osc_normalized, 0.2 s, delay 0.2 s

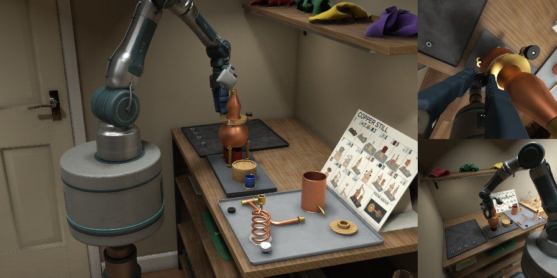R 472 222 228, 3 -17 -98, 22 -96 18, 25. Base. Camera -52 -1566 825, 23 90 -36, 97 -25 -2

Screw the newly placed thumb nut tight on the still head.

[-0.025, 0.011, 0.000, -0.001, 0.006, -0.624, 0.62, 0.000, 0.000, 0.000]
